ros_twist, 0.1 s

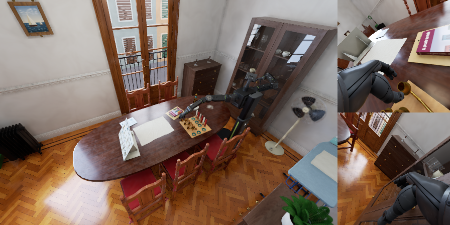R 215 -644 343, 0 0 -100, 100 0 0, 81, tips 13 -10 103, 18 89 104, 3 90 105, -11 90 102, -24 88 86. L 346 807 98, 0 -5 -100, -41 -91 5, 40, tips 13 -13 104, 20 -66 106, 6 -66 105, -9 -33 56, -18 -32 51. Base. Camera -795 1778 1497, 63 -41 -66, -52 -85 3

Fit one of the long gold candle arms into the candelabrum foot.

right_twist: {linear: {x: 0.000, y: 0.000, z: 0.000}, angular: {x: 0.00, y: 0.00, z: 0.00}}
right_gripper: {position: 0.081}
right_thumb: {thumb_x: 0.000, thumb_y: 0.000, thumb_z: 0.000}
right_index: {index_x: 0.000, index_y: 0.000, index_z: 0.000}
right_middle: {middle_x: 0.000, middle_y: 0.000, middle_z: 0.000}
right_ring: {ring_x: 0.000, ring_y: 0.000, ring_z: 0.000}
right_little: {little_x: 0.000, little_y: 0.000, little_z: 0.000}
left_twist: {linear: {x: 0.003, y: 0.001, z: -0.081}, angular: {x: 0.00, y: 0.00, z: 0.00}}
left_gripper: {position: 0.040}
left_thumb: {thumb_x: 0.000, thumb_y: 0.000, thumb_z: 0.000}
left_index: {index_x: 0.000, index_y: 0.000, index_z: 0.000}
left_middle: {middle_x: 0.000, middle_y: 0.000, middle_z: 0.000}
left_ring: {ring_x: 0.000, ring_y: 0.000, ring_z: 0.000}
left_little: {little_x: 0.000, little_y: 0.000, little_z: 0.000}
cmd_vel: {linear: {x: 0.000, y: 0.000}, angular: {z: 0.00}}
